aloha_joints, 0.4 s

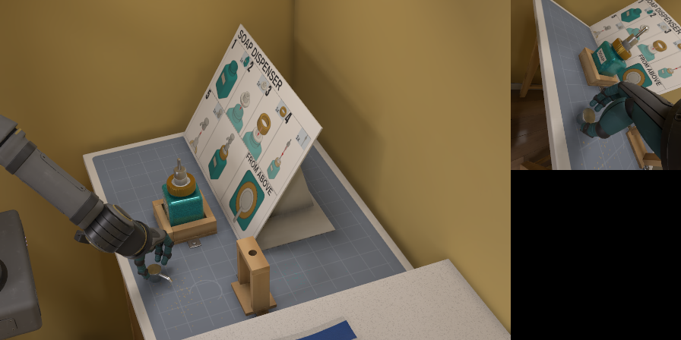R joints 46 9 7 122 48 51 -109, 394 -133 34, 0 0 -100, 78 62 0, 32, tips 12 17 104, 20 62 105, 5 62 105. Torso joints 446. Base. Camera 230 -1149 1069, 27 73 -63, 94 -35 -1
[0.794, 0.165, 0.122, 2.122, 0.831, 0.888, -1.897, 0.40, 0.012, 0.017, 0.104, 0.020, 0.062, 0.105, 0.005, 0.062, 0.105, 0.446, 0.000, 0.000, 0.000]

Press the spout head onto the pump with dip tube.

[0.792, 0.204, 0.126, 2.137, 0.854, 0.839, -1.943, 0.18, 0.013, 0.029, 0.102, 0.020, 0.054, 0.105, 0.005, 0.053, 0.104, 0.446, 0.000, 0.000, 0.000]
